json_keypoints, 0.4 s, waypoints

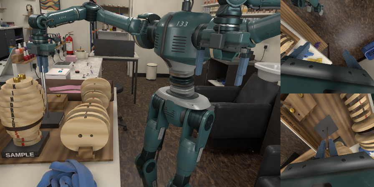R 542 -375 1082, 0 0 -100, -52 85 0, 14. L 292 336 1191, 0 0 -100, 0 100 0, 110. Base. Camera 825 606 1324, -64 -69 -34, -75 66 6
{"right": {"points": [542.0, -374.8, 1202.4, 550.9, -389.2, 1082.4, 533.2, -360.5, 1082.4]}, "left": {"points": [291.8, 335.5, 1311.2, 291.8, 400.5, 1191.2, 291.8, 270.5, 1191.2]}, "base": [0.0, 0.0, 0.000]}

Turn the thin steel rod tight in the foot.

{"right": {"points": [541.8, -374.9, 1202.6, 554.7, -391.9, 1082.7, 529.3, -358.0, 1082.6]}, "left": {"points": [291.8, 335.4, 1311.3, 291.8, 400.4, 1191.3, 291.8, 270.4, 1191.3]}, "base": [-0.1, 0.0, 0.000]}
